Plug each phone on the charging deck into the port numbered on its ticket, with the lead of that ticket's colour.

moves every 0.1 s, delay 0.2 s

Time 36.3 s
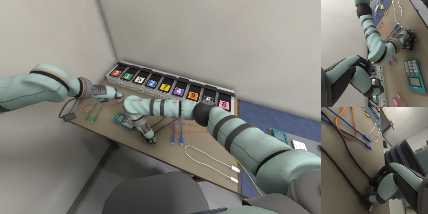C555 R488643301492599494566501425013t513521590i514558591m505537562e543586303 L454591323487591540405500469013t514478590i514443591m505464562e376548261 E491546

Rt501505500i500495500
Rt501505500
Ri501495500
Ri501495500
Rt501499501
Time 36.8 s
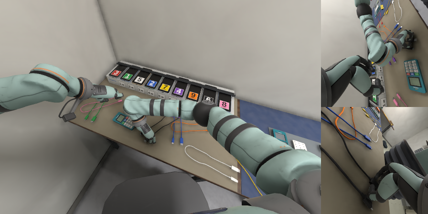C555 R488643301492599493566501425007t514526590i515554591m505537562e543586303 L454591323487591540405500469013t514478590i514443591m505464562e376548261 E491546

Rt500496500i500500501
Rt500500499i500498500
Rt500503498i500496498m500500497
Rt501507497i501493497
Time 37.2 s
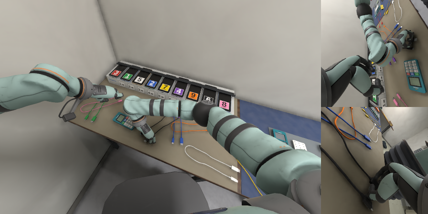C555 R488643301492599493566500425007t514525590i515553591m505537562e542586303 L454591323487591540405500469013t514478590i514443591m505464562e376548261 E491546

hold
R501498500i501493498m500500497
R501495500
R501490500m500500497
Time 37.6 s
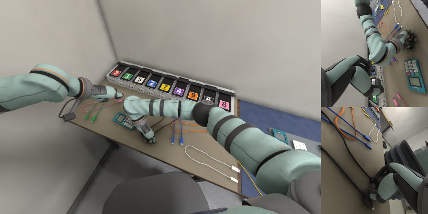C555 R489643301492599493566500425005t514527589i515552590m505537559e542586303 L454591323487591540405500469013t514478590i514443591m505464562e376548261 E491546

R501489499t501507498m500500497
hold
R501497499
Rt501507497i501493497m500500498
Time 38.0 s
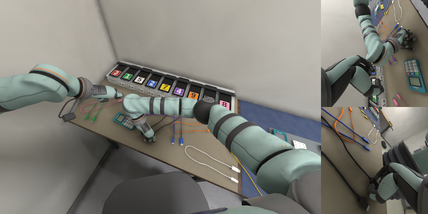C555 R489640301492599493566500425005t514527590i515551591m505537556e543584304 L454591322487591540405500469013t514478590i514443591m505464562e376548261 E491546

hold
L500499499
L493498499
R501498499 L483498499
R501495499 L470499500
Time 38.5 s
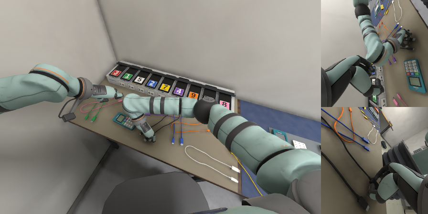C555 R489640301493599493566500425005t514527590i515551591m505537553e543584304 L454591322487591540405500469013t514478590i514443591m505464562e376548260 E491546

R501490499 L460499500
R501480499 L455499500
R501471499 L456498500
R501465499 L466498500
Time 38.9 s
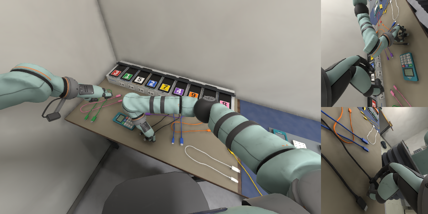C555 R489638301492599493566500425005t515527590i515551591m505537553e543582305 L441591323487591540405500469013t514478590i514443591m505464562e371544251 E491546

R501464500 L478498500
R502470500 L490499500
R502480499 L498499500
R501489499
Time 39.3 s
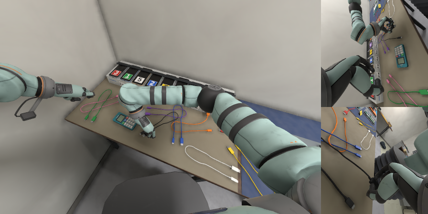C555 R489624301492599493566500425005t515527590i515551591m505537553e545572310 L426591323487591540405500469013t514478590i514443591m505464562e368541241 E491546

hold
hold
hold
hold
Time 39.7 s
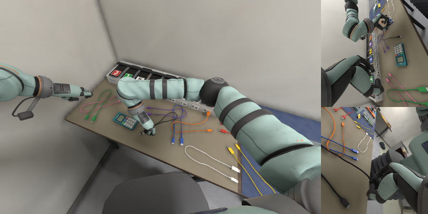C555 R489619301492599493566500425005t515527590i515551591m505537553e545568311 L425591324487591540405500469013t514478590i514443591m505464562e368541241 E491546

hold
L503498499
hold
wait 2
R502499501500503500500 Lt499504500i499497500
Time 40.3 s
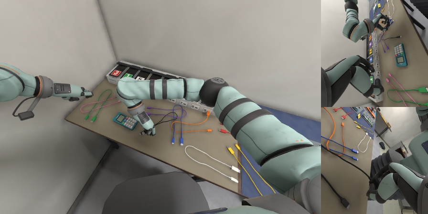C555 R489619301492599493566500425005t515527590i515551591m505537553e545568311 L426591324487591540405500469013t514478590i514443591m505464562e368541241 E491546

R504500504500509500500
R507501507500516500500
R510501510501522501500 Lt500501500
R512502513501528501500
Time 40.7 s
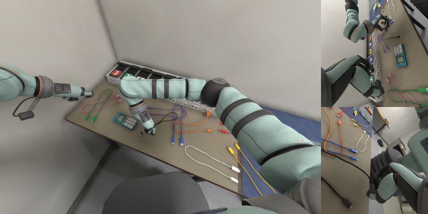C555 R490620302492599493558499419005t515527590i515551591m505537553e547568311 L426591324487591540405500469017t514482590i514440591m505464562e368541241 E491546

R513503515500533500500e530514496
R513504516500534500500
R513504516500534500500 L503499499
R513503515500534500500 L509502499501502500500
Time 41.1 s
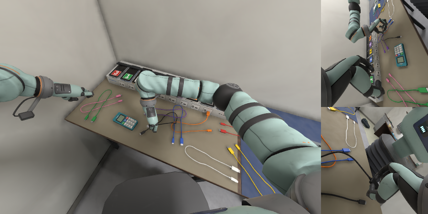C555 R494621309490599498517500402005t515527590i515551591m505537553e558573310 L425591324487591540405500469018t514482590i514440591m505464562e368541241 E491546

R513503515500534501500 L517504500502504501500
R512503516500534501500 L528508502504507501500
R512503516500534500500 L540511503506510501500
R513503516501534500500 L549515504507512501500
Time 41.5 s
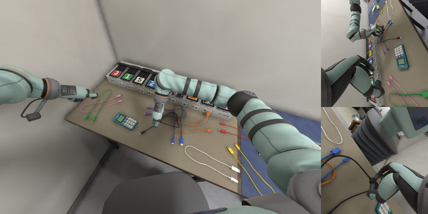C555 R499624316490599504466500406005t515527590i515551591m505537553e572578307 L431593324488590542404500474018t514482590i514440591m505464562e369543243 E491546

R513504516501534500500 L554517504507514501500
R513504516500534500500 L556518504507514501500
R512503515500534500500 L557517504508514500500
R512503515501534500500 L556517504508515500500
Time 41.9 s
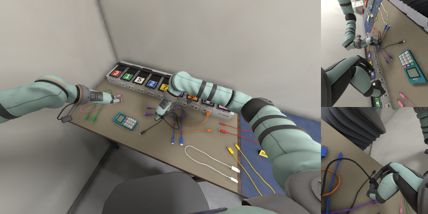C555 R505626324494599508423501436005t515527590i515551591m505537553e585580302 L452601326496585553400500492018t514482590i514440591m505464562e373554256 E491546

R512503516501534501500 L556518505508515500500
R512503516500534501500 L556518505508514499500
R511503515500534500500 L555518505508514498500
R510503516501531500500 L552519506508513498500
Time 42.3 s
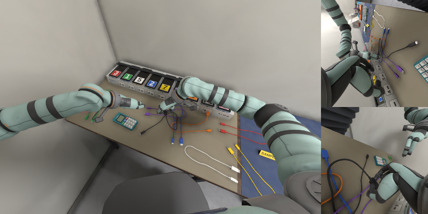C555 R510628331499599511401500483005t515527590i515551591m505537553e594581296 L477609329509578562401500514018t514482590i514440591m505464562e385567270 E491546

R509505517501527500500 L547520507507512498500
R507507518500521500500 L540520511505509498500
R504508520500515500500 L531521514503506499500
R501508519500508500500 L521520516502504499500
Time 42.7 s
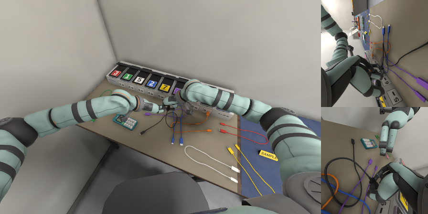C555 R514630339503599510404501527005t515527590i515551591m505537553e598582293 L500618332523571566406500533018t514482590i514440591m505464562e401578280 E491546

R499507516 L513516515
R499505511501500499500 L506511511
R500503506 L503507507
R500500502 L501503503
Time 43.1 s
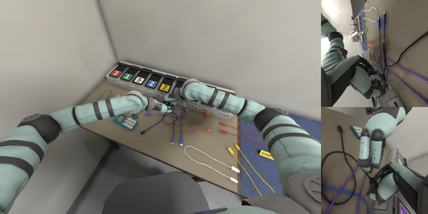C555 R515634347504599509407501537005t515527590i515551591m505537553e595584294 L509626339527570567407500538018t514482590i514440591m505464562e413581285 E491546

hold
R499498499
hold
hold
hold
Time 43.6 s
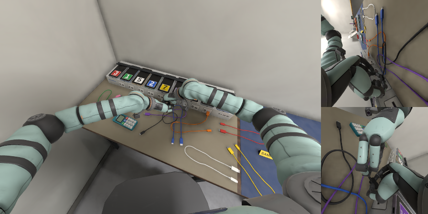C555 R515635348505599510407501537005t515527590i515551591m505537553e594584295 L510628341527569567407500537018t514482590i514440591m505464562e415582285 E491546

R499498499 L499498498
R498498499 L498498498
hold
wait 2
R505500501
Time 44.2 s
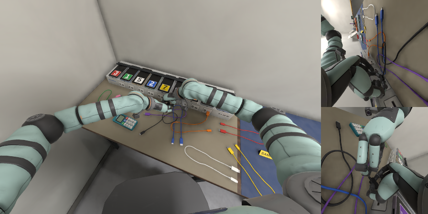C555 R514635348505599510407501537005t515527590i515551591m505537553e594584295 L509628341527569567407500537018t514482590i514440591m505464562e415582285 E491546

R511502503501500501500
R513503504t499507497m500501499 L501499499
R512503505501499501500 L502499500
R508503504 L503500501
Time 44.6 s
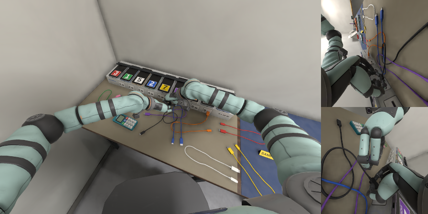C555 R518636349504599511407500537005t515527590i515551591m505537553e595584294 L509628341527569567407500537018t514482590i514440591m505464562e415582285 E491546

R504503504 L504501502
R501501503 L505501503
R500499501501499500500 L505501503
R500499500500493500500 L505502503
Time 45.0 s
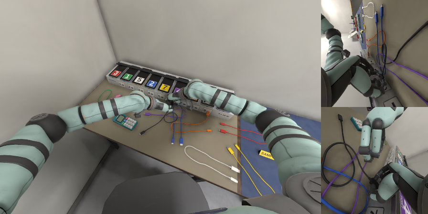C555 R521638352503599511407499536005t513527590i515552591m505538552e596585293 L511629342527570567407500537018t514482590i514440591m505464562e417582286 E491546

R500500500500490500500 L506502502
R500499500500505500500 L505501503
R500498500500521500500 L505501502
R500498500500507500500 L503500501
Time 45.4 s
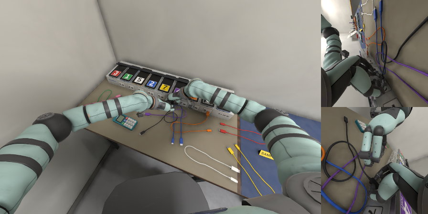C555 R521638352502599511404499529005t513527590i515551591m505538552e595585293 L514630344527569567407500537018t514482590i514440591m505464562e420583287 E491546

R500498500501486500500 L502499500
R500498501501490500500 L501499500
R500498501500502500500
R500498501500505500500
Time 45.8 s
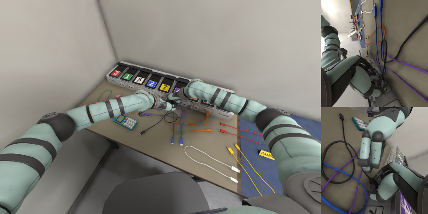C555 R521638353503599512405499532005t513527590i515551591m505538552e596584294 L515631345527569567407500537018t514482590i514440591m505464562e422583287 E491546

hold
R500498500
hold
hold
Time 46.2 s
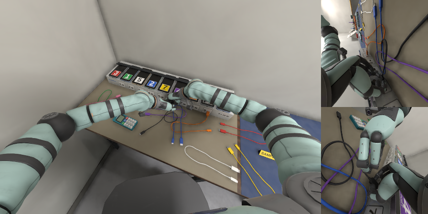C555 R521638353503599512407499536005t513527590i515551591m505538552e596584294 L515631345527569567407500537018t514482590i514440591m505464562e423583287 E491546

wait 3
L503503501t500499500i500501500
Rt502510495i502489494 L507508504t501494500i501506500
Rt502511495i502488494 L510511506t501488500i501511500
Rt502512494 L510512506i501511500
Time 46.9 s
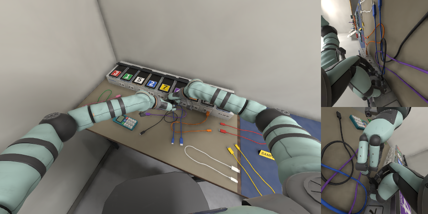C555 R521638353503599512407499536005t513527590i515551591m505538552e596584294 L516632346527569567407500537017t514482590i514440591m505464562e424583287 E491546

L507510505t500500499i500501500
L503507503t500498498i500503498m500500498
L500503502t500504500i500502500m500500501
L500500500t500500501m500500501
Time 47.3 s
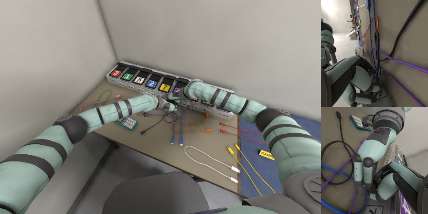C555 R521638353503599512407499536005t514527590i515551592m505538552e596584293 L520638349527570567407500537004t515473590i515449591m505464562e431586287 E491546

Lt500499501
Lt500497500
Lt500496500
Lt501497498i501504498m500500499
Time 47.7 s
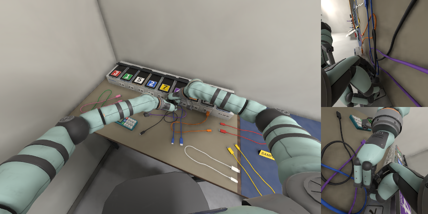C555 R521638353503599512407499536005t514527590i515551592m505538552e596584294 L520639349527569567407500537003t515473591i515451592m505464563e432587287 E491546

L500498499t500499500i500501500m500499500
L500498500t500498499i500503499
L501498503t500494497i501506497m500500498
L501498505t500499501i500499501m500500501
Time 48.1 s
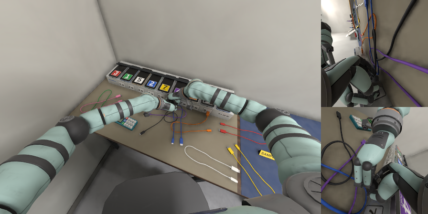C555 R521638353503599512407499536005t514527590i515551592m505538552e596584294 L520639349527569567407500537000t515470590i516453591m505463562e432587287 E491546

L501497506i499497501m500500501
R501498500 L502497508501499500500i499496502m500500501
R501498501 L501497510t498502502i499497502
R500499501 L501497510i499497503
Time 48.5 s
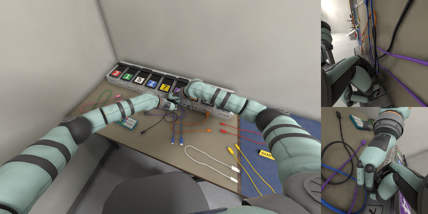C555 R521638354503599512407499536005t514527590i515551592m505538552e596584294 L521639351527569567407500537000t517468589i516453590m505463563e434587287 E491546

R500499501t502511495i503487492 L500497508t496503503
L501497508t498499500i500500501
R500500501 Lt498495498i500504499m500500497
R500500500 Lt499492496i501507497
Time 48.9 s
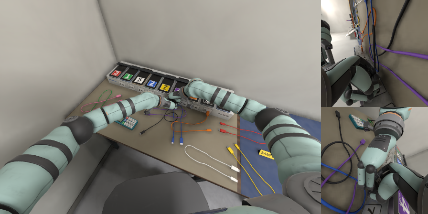C555 R522638355503599512407499536004t514528590i517552592m505538552e596584295 L521639353527569567407500537000t517468589i516453590m505463562e436588288 E491546

L501497505t499491496i501508497
L501497502t499491496m500500497
Li501508497
L500497502t499492496m500500497
